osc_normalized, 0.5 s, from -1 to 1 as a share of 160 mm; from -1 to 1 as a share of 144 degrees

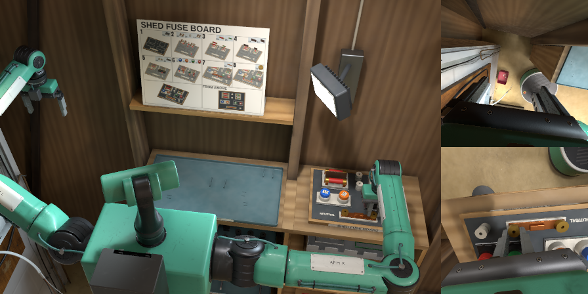R 442 -655 54, 1 0 -100, -7 100 0, 22. L 499 477 342, 0 0 -100, 0 -100 0, 110. Base. Camera -673 -312 1387, 71 12 -69, 15 -99 -2

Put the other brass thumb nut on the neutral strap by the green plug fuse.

[-0.024, -0.038, -0.001, 0.003, 0.000, -0.431, 1.00, 0.000, 0.000, 0.000, 0.000, 0.000, 0.000, -1.00, 0.000, 0.000, 0.000]
